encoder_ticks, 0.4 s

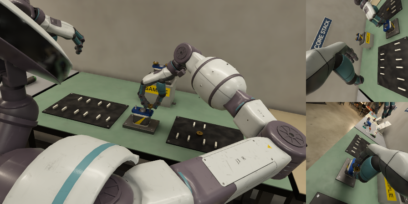R joints 120 42 -70 96 112 -77 -40, 731 -73 974, 0 1 -100, -6 100 1, 16, tips 20 39 153, 33 75 154, 8 76 154. L joints 150 74 -85 125 78 -65 0, 685 298 1144, 50 27 -82, -65 75 -15, 68, tips 22 -14 154, 30 -102 155, 6 -102 155. Torso joints 288. Base. Camera -98 -341 1412, 86 27 -44, 34 -94 9
3417,2526,1250,3140,3319,1170,1594,16,20,39,153,33,75,154,8,76,154,3760,2885,1076,3473,2931,1308,2046,68,22,-14,154,30,-102,155,6,-102,155,288,0,0,2048

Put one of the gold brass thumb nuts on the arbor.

3421,2530,1246,3141,3322,1171,1593,1,22,57,147,32,68,152,8,67,151,3761,2884,1076,3472,2932,1308,2045,68,22,-14,154,30,-102,155,6,-103,155,288,0,0,2048
